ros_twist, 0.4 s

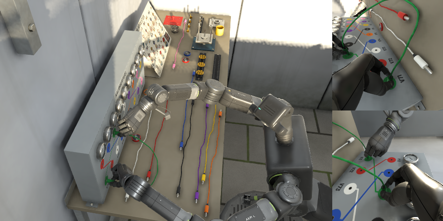R 760 77 193, 76 10 -64, -2 99 13, 1, tips 18 35 124, 17 58 125, 6 45 62, -10 43 56, -22 42 51. L 759 239 76, 77 2 -64, 3 100 7, 1, tips 16 -36 124, 17 -58 125, 6 -45 62, -10 -43 56, -22 -42 51. Base. Camera 430 892 1182, 12 -70 -71, -99 -16 0

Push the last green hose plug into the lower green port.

right_twist: {linear: {x: 0.012, y: -0.006, z: -0.006}, angular: {x: 0.00, y: 0.00, z: 0.00}}
right_gripper: {position: 0.000}
right_thumb: {thumb_x: 0.000, thumb_y: 0.002, thumb_z: -0.004}
right_index: {index_x: 0.000, index_y: 0.000, index_z: 0.000}
right_middle: {middle_x: 0.000, middle_y: 0.000, middle_z: 0.000}
right_ring: {ring_x: 0.000, ring_y: 0.000, ring_z: 0.000}
right_little: {little_x: 0.000, little_y: 0.000, little_z: 0.000}
left_twist: {linear: {x: 0.013, y: 0.001, z: -0.002}, angular: {x: 0.00, y: 0.00, z: 0.00}}
left_gripper: {position: 0.000}
left_thumb: {thumb_x: 0.000, thumb_y: 0.000, thumb_z: 0.000}
left_index: {index_x: 0.000, index_y: 0.000, index_z: 0.000}
left_middle: {middle_x: 0.000, middle_y: 0.000, middle_z: 0.000}
left_ring: {ring_x: 0.000, ring_y: 0.000, ring_z: 0.000}
left_little: {little_x: 0.000, little_y: 0.000, little_z: 0.000}
cmd_vel: {linear: {x: 0.000, y: 0.000}, angular: {z: 0.000}}
